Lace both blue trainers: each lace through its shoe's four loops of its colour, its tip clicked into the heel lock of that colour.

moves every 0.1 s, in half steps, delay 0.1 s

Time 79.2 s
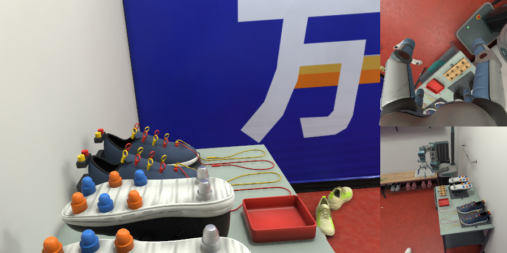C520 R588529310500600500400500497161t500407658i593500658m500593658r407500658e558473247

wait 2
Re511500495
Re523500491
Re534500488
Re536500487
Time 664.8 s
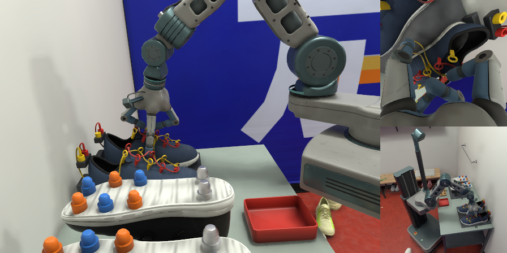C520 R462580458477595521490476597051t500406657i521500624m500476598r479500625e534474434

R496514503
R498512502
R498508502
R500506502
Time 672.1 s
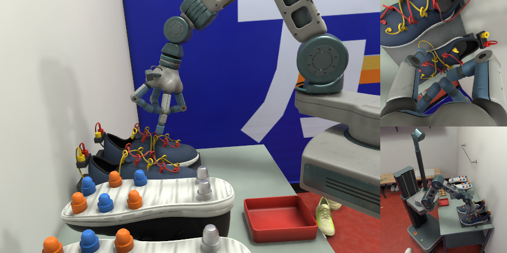C520 R469568458466594495466493594051t500431666i521500624m500501624r479500625e550469445

Rt500483494m500494497
Rt500485494m500494494
Rm500493492
Rm500494493
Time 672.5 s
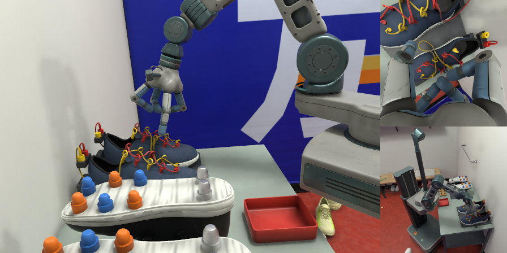C520 R469568458466594495466493594065t500410659i521500624m500493619r479500625e550469445

Rm500494494
Rm500494494
Rm500495494
Rm500495494
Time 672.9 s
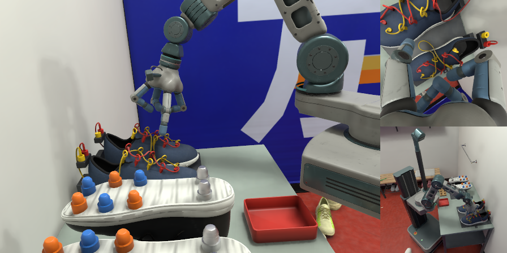C520 R469568458466594495466493594060t500407658i521500624m500486612r479500625e550469445

Rm500495494
Rm500495494
Rm500495493
Rm500495493
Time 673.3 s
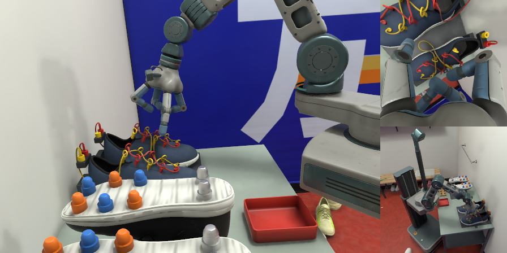C520 R469568458466594495466493594055t500407658i521500624m500481605r479500625e550469445

R500498502
R494492513508498503500e507500505
R488484529515496508500e512498504
R485476540521494513500
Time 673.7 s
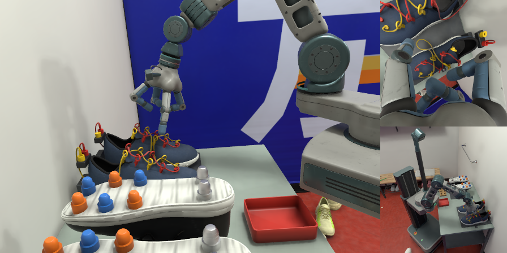C520 R468567460464593498465489593051t500407658i521500624m500477599r479500625e550469445

R480472548524494515500
R477468551528494518500
R479470552528494518500
R481482540522494513500
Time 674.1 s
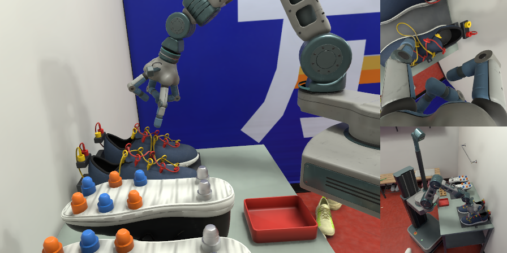C520 R463560471453587512464468588051t500407658i521500624m500476598r479500625e553468445

R482494528517496510500
R486510514
R489524505
R490528501
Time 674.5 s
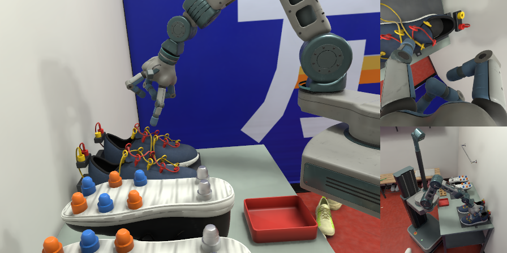C520 R459560476448583519464458583051t500407658i521500624m500476598r479500625e552468445

R490526501
R494518499
R494512499500498500500
R496508499
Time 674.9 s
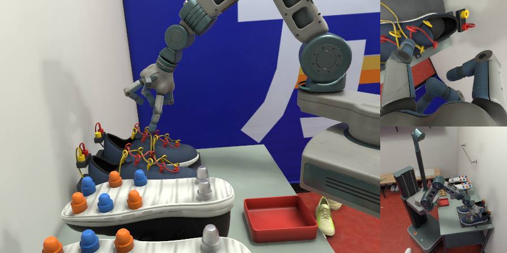C520 R457565476448583519464458583051t500407658i521500624m500476598r479500625e548470446

R496506501
R498504502
R497502504
R497502506
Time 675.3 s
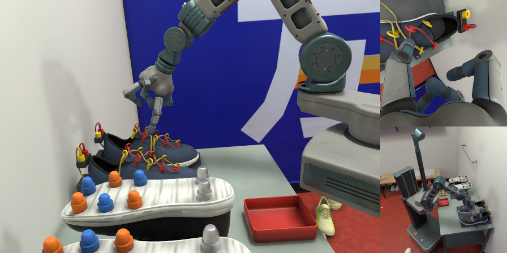C520 R457566476448583519463458583051t500407657i521500624m500476598r479500625e547471446

R497502506
R495502505
R495500505
R495502505t500501501
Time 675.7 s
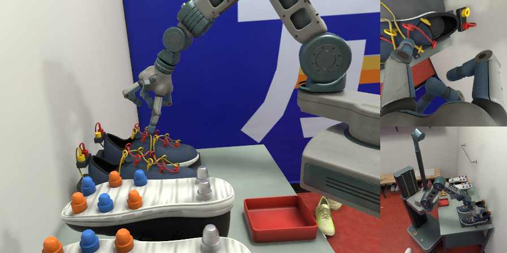C520 R456567477448583519463458583052t500406657i521500624m500476598r479500625e546471447

R495502505t500502502
R495502505t500504502
Rt500506502
R497500504t500507502
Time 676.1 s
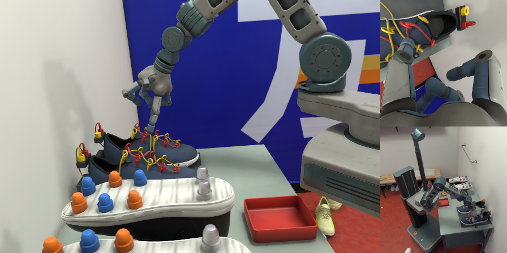C520 R455567478448583518463459583052t500406658i521500624m500476598r479500625e546472447

R500496502t500506501
R502494502t500503500
R504492501t500498498
R506486501t500494498
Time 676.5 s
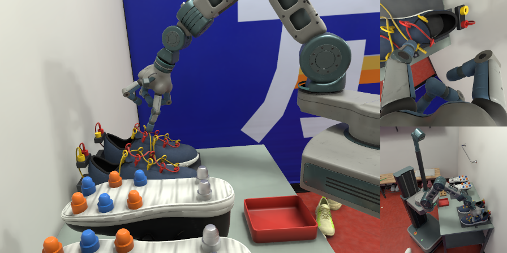C520 R456566479448583519463458583047t500411658i521500624m500476598r479500625e546471447

R508480499t500491497
R510480499t500496499
R510482499t500501501
hold
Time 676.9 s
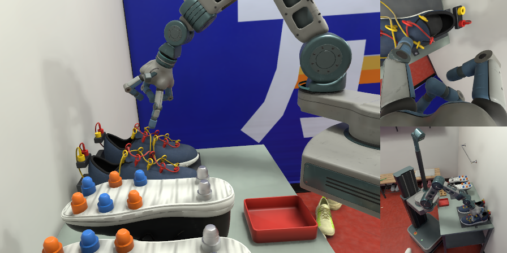C520 R457562479448583519463458583054t500403656i521500624m500476598r479500625e549470447

hold
Rt500501501
R500498500
Rt500501500
hold
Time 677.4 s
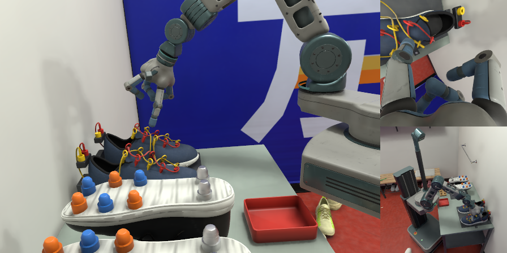C520 R458561479448583519463458583052t500406658i521500624m500476598r479500625e550469446

hold
R503506494497494504500
R506514489493486509500
R511528479484474514500
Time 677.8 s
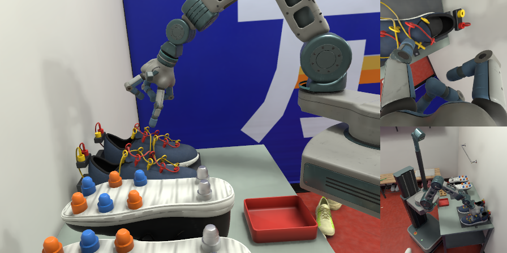C520 R458562477446582516461458582051t500407657i521500624m500476598r479500625e551469447

R516538470478462517500
R519540466473458521500
R519538466473460521500
R516528474478468515500
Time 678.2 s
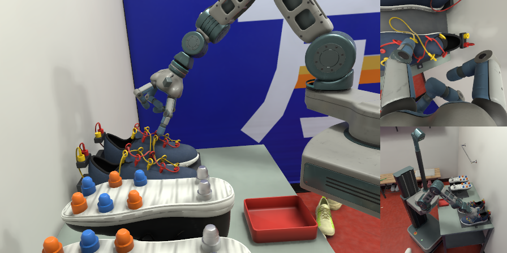C520 R461569470435575488446465576051t500407657i521500624m500476598r479500625e553473457

R510520483485478510500
R505510491
R501502496496496501500
R500500498
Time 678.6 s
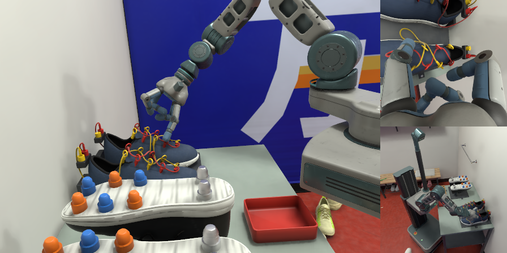C520 R463573467433570473438468572051t500407657i521500624m500476598r479500625e553479466

hold
hold
hold
Rt500482490
Rt500476486
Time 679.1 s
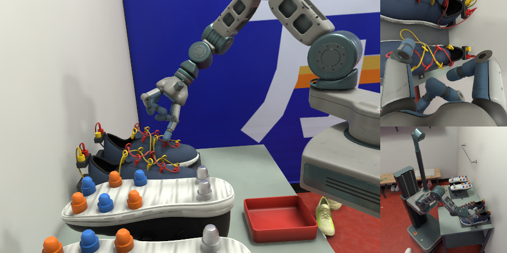C520 R463573467434569472438469572051t500406657i521500624m500476598r479500625e552479466

Rt500476485
Rt500482486
hold
hold
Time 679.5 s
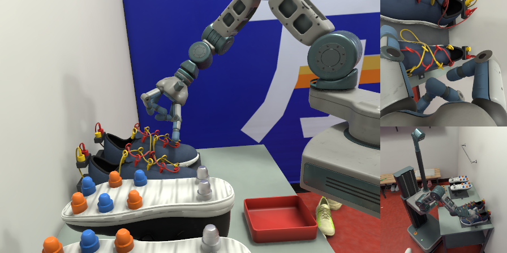C520 R463573467434569472438469572081t500377639i521500624m500476598r479500625e552479466

hold
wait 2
R498504500500500502500
R494508497
R488514496497502504500
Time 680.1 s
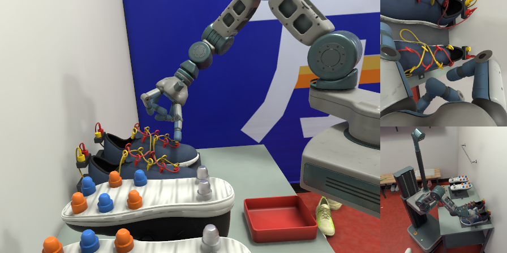C520 R463573467433569472438469572084t500374636i521500624m500476598r479500625e552479467

R485518494495504505500
R485520494493504507500
R485520494495502505500
R484516496497500504500
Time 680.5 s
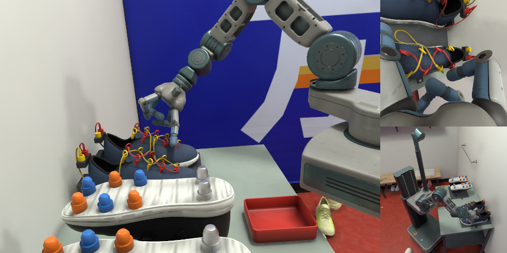C520 R460576465430566471440469574084t500374636i521500624m500476598r479500625e549483468

R484514496497500504500
R488512496
R490508497
R493506495
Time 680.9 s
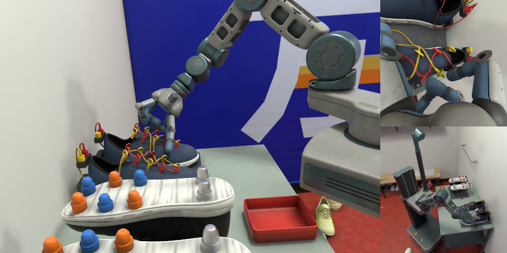C520 R456580464429564470441469575084t500374636i521500624m500476598r479500625e546486469

hold
R498502500
hold
R500500500
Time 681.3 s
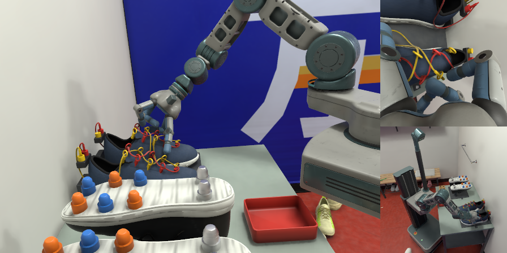C520 R455581464429564470441469575084t500374636i521500624m500476598r479500625e545487469

hold
Ri495500502r505500502
hold
Ri495500502r505500502
Ri495500502r505500502
Ri495500502r505500502
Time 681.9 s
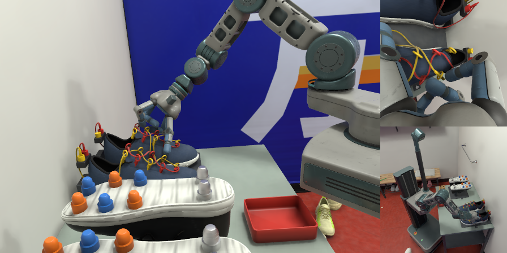C520 R455581464429564470441469575084t500374636i516500626m500476598r483500626e545487469

Ri495500501r505500501
Ri494500500r506500500
Ri494500499r506500499
Ri494500498r507500498
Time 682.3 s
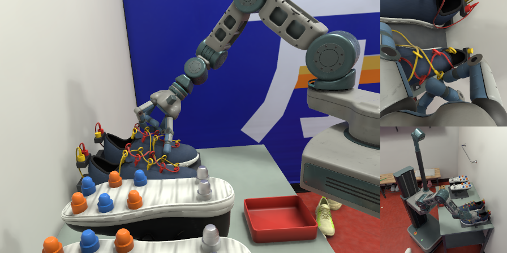C520 R455581464429564470441469575084t500374636i511500628m500476598r489500628e545487469

Ri493500497r507500497
Ri493500496r507500496
Rr507500495
Rr507500494
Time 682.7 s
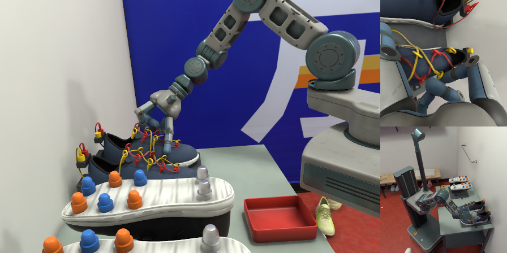C520 R455580464429564470441469575084t500374636i508500629m500476598r493500629e545487469

Ri493500494
hold
R500500502
R497498504
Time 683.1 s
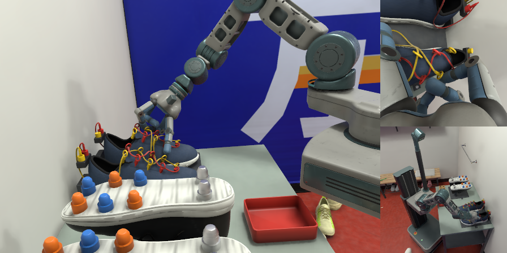C520 R455581464429564470441469575084t500374636i508500630m500476598r493500629e545487469

R497496508
R495494509
R494492513
R494492515
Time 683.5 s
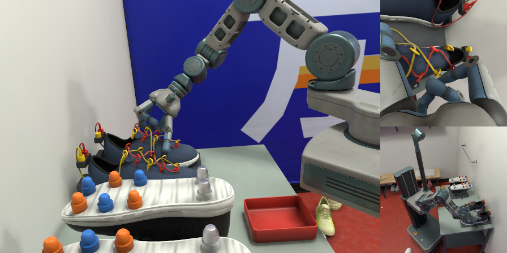C520 R455580466429564470441469575084t500374636i508500630m500476598r493500629e545487470

R495488520
R497486522
R499488520
R500490514
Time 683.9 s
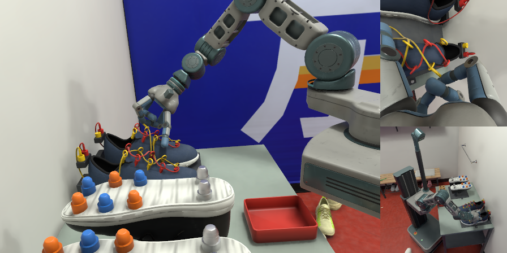C520 R454577469429564470441469575084t500374635i506500628m500476598r494500628e545487471

Rt500501501
R500498502
hold
hold
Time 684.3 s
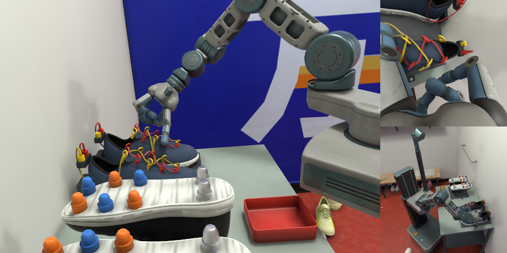C520 R453576470429564470441469575083t500374636i507500629m500476598r493500629e546487471

hold
hold
hold
hold
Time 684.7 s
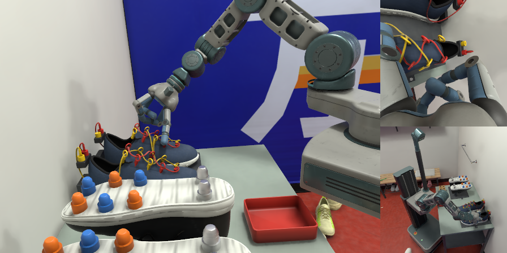C520 R453576470429564470441469575083t500374636i507500629m500476598r493500629e546487471

R500500500500500498500
R504500501495504493500
R506498501490508487500
R512496502479512475500
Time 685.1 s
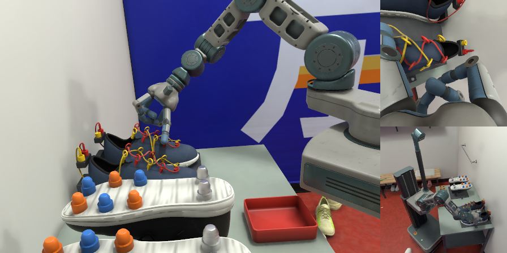C520 R454576471430565470442473577083t500375636i507500629m500476598r493500629e546487471

R514494502470516466500t500499499
R518494504463518459500
R518494502459518458500
R518494502457516460500
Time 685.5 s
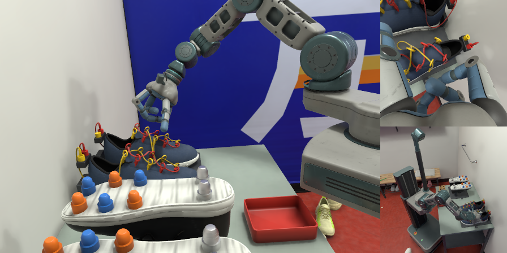C520 R458575471445574462449506586084t500374636i507500629m500476598r493500629e544487471

R518494502457514462500
R518496504458512464500
R516496502460510468500
R514498498469508478500e479610540
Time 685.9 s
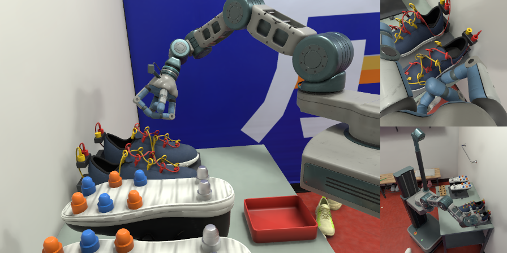C520 R462574471460573444465544583084t500374635i507500629m500476598r493500629e539498478

R512502498483504490500e493574525
R508500497e498532512
Re499510504
hold
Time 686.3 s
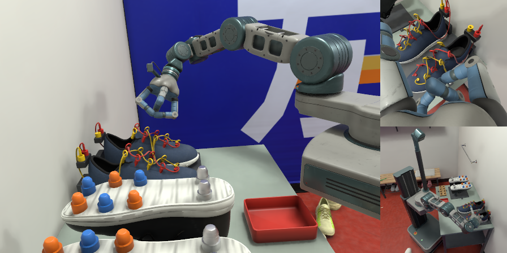C520 R464573471464569438471555578084t500374635i507500629m500476598r493500629e536512483

R500500500498500500500
hold
hold
Rt500514512i504500496m500508508r497500496
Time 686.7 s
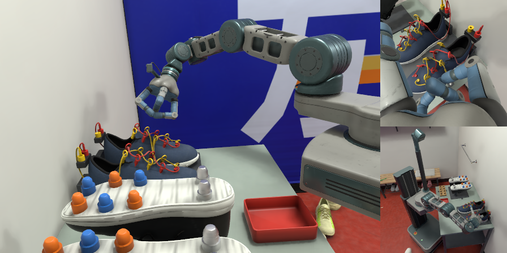C520 R464574471464569437471556578084t500374635i507500629m500476598r493500629e536514483

Rt500554530i514500496m500532523r486500496
Rt500596528m500541524
Rt500601511i510500499m500535519r489500500
Ri505500499m500519507r495500499
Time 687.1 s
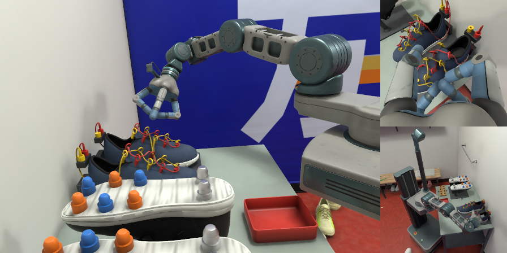C520 R464573471464569437471556578042t500445668i518500625m500507620r482500625e536514483

Rt500531492
Rt500513495m500504500
Rt500509496i499500500
Ri499500500r501500500
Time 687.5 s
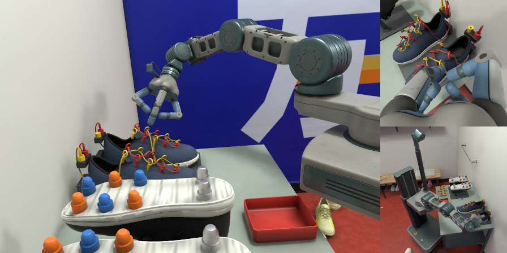C520 R464573471464569437471556578006t500495660i522500624m500520624r479500624e536514483

Rt500495500m500495502
Rt500492501m500495502
Rt500492500m500495502
Rt500478507m500495502
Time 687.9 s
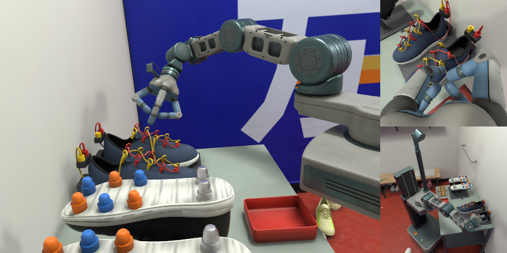C520 R464573471464569437471556578005t500492659i521500624m500517626r480500624e536514483

Rt500473508m500495502
Rt500473507m500495501
Rt500472504m500494500
Rt500472501m500494498
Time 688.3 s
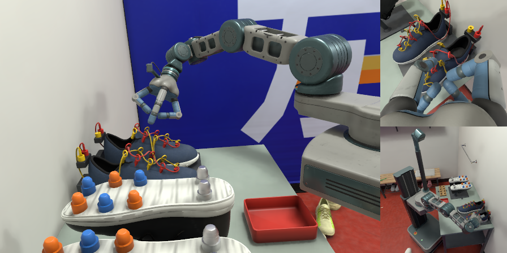C520 R464573471464569437471556578029t500463667i521500624m500511628r480500624e536514483

Rt500472499m500493497
Rt500473496m500493496
Rt500475494m500493496
Rt500478493m500493496
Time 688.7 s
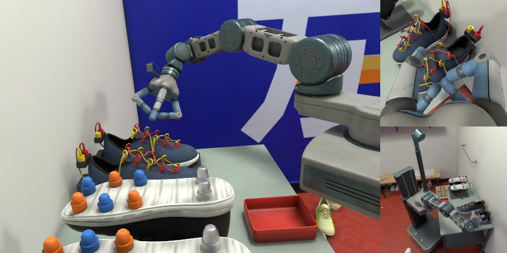C520 R464573471464569437471556578057t500427666i521500624m500503625r480500624e536514483

Rt500479492m500493496
Rt500486494m500495500
Rt500484492m500494496
Rt500482489m500494494
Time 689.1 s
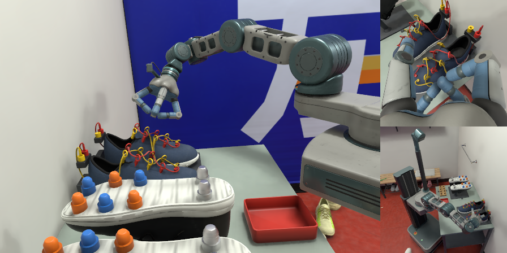C520 R464573471464569437471556578074t500403657i521500624m500496622r480500624e536514483

Rt500482489m500494492
Rt500484488m500494493
Rt500487489m500494494
Rt500490491m500494494
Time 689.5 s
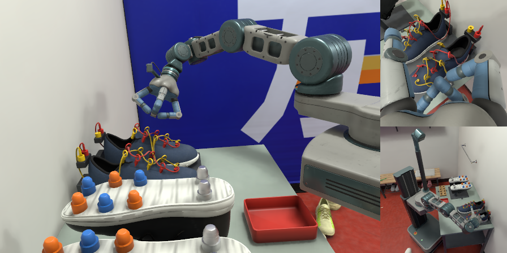C520 R464573471464569437471556578088t500382643i521500624m500489614r480500624e536514483

Rm500495494
Rm500495494
Rm500495493
Rm500495493
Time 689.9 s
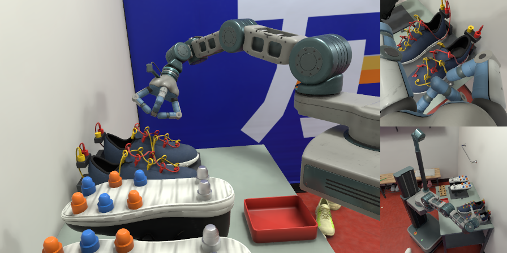C520 R464573471464569437471556578090t500374636i521500624m500482607r480500624e536514483

Rm500495493
Rm500496495
hold
R497506496
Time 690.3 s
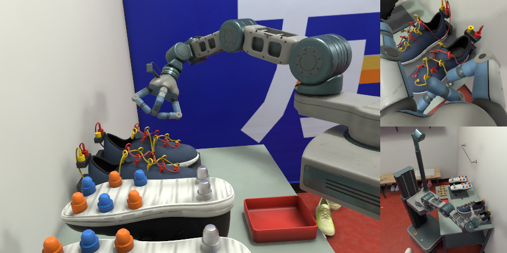C520 R464573471464569437471556578084t500374636i521500624m500477599r480500624e536514483

R493514491m500500499
R490522485
R488528482
R486528480
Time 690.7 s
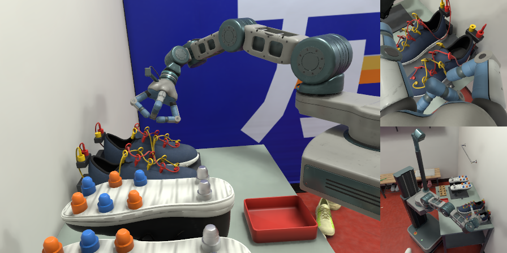C520 R462577468465569437471556577084t500374636i521500624m500476598r480500624e536513483

R486526480
R490520485
R492516487
R493514489
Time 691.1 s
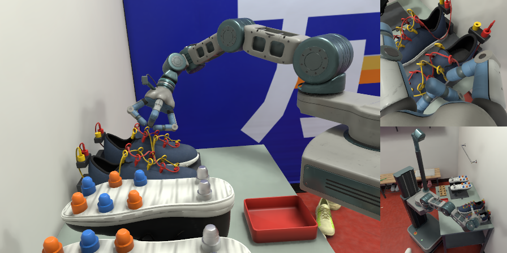C520 R460582465464569437471556578084t500374636i521500624m500477598r480500624e534513481

R493510491
R495506493
R497504494
hold
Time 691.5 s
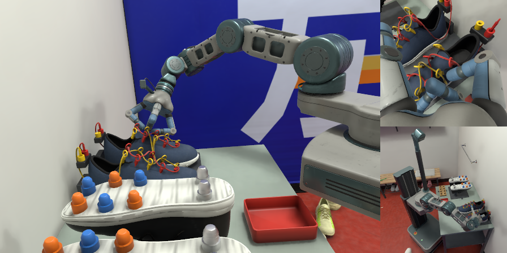C520 R458584463464569437471556578084t500374636i521500624m500477598r480500624e533514480

hold
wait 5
Ri495500502r505500502
hold
Ri495500502r505500502
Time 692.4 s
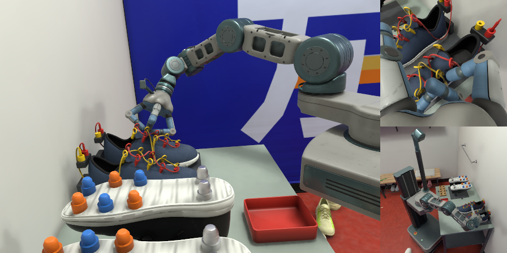C520 R458584462464569437471556578084t500374636i519500625m500477598r482500625e533513480

Ri495500502r505500502
Ri495500502r505500502
Ri495500501r505500501
Ri494500500r506500500
